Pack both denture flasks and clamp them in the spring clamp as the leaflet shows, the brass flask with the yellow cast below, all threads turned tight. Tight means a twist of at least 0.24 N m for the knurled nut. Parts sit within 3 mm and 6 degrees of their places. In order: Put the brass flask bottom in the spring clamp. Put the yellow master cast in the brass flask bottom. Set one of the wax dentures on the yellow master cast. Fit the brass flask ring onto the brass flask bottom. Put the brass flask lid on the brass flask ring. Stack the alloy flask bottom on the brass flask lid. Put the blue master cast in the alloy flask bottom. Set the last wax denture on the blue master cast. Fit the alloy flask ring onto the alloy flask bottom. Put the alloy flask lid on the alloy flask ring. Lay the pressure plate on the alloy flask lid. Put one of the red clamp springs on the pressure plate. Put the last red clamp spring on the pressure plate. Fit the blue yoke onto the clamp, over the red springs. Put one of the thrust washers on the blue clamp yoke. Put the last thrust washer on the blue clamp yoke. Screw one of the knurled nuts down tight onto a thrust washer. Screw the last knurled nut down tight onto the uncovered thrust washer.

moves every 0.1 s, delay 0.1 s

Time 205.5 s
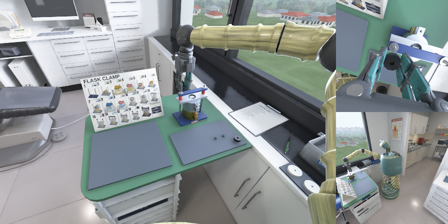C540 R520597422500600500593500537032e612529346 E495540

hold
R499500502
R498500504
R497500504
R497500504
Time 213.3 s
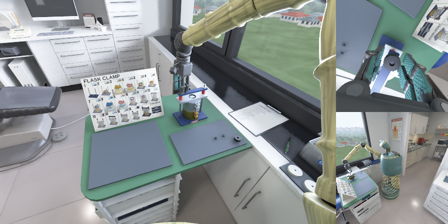C540 R518604426500600500432500573043e579493337 E495540

R499500500499446500500e527520509
R499499500499447500500
R500500500500447500500e524521508
R500500500500446501500
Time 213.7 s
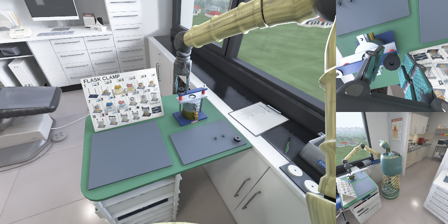C540 R518604426500600500400500498043e590502341 E495540

R499500500500447501500
R499500500500447500500e516520507
R499500499500446500500
R500501500500446500500e515520506
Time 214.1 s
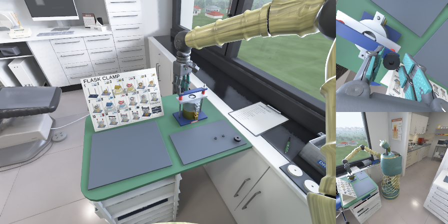C540 R518604426499600500434499425043e597511344 E495540

R500500500500447500500
R499500500500448500500e511517505
R499500499500449500500
R500500499500449500500e510516504
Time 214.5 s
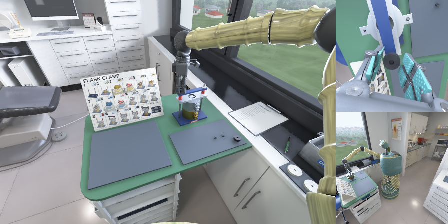C540 R518604426500600500508500400043e602518346 E495540

R500500500500449500500
R500500500500449500500e508515504
R499500500500449500500
R499500500500448500500e507515503
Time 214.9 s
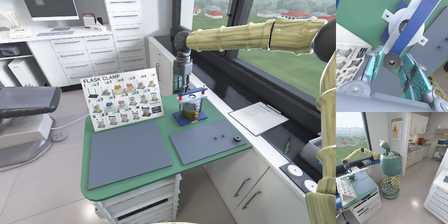C540 R518604426500600500577500436043e606525348 E495540

R499500500500449500500
R500500500500449500500e507514503
R499499499500449500500
R500500500500449500500e505512502
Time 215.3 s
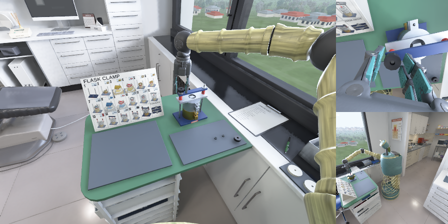C540 R518604426500600500600500509043e608531349 E495540

R500500500500458500500
R500500500500479500500
hold
hold
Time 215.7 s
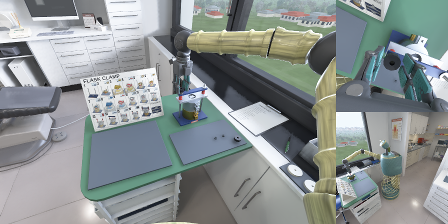C540 R518604426500600500589500546043e609533350 E495540

hold
R500500500500504500483
R499500500500510500500
R499499500500527500500e499496499
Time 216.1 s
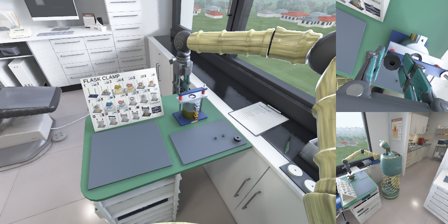C540 R518604426500600500592500539032e609532349 E495540

R499500499500543500500
R499500499500549500500e497489497
R499500499500550500492
R499500499500550500500e495488497
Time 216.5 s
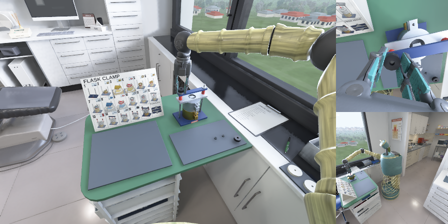C540 R518604426500600500595500470032e607528348 E495540

R499500499500550500500
R499500499500551500500e494488497
R499500499500552500500
R499500499500553500500e493486496
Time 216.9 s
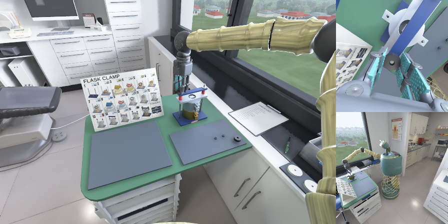C540 R518604426500600500546500411032e604522347 E495540

R499500499500553500500
R499500499500553500500e491484496
R499500499500553500500
R499500499500552500500e489484495
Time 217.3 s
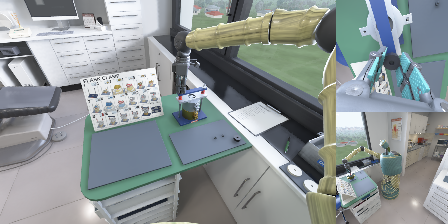C540 R518604426500600500457500410032e600515345 E495540

R499500499500553500500
R499500499500553500500e486482494
R499500499500553500500
R499500499500553500500e484482494
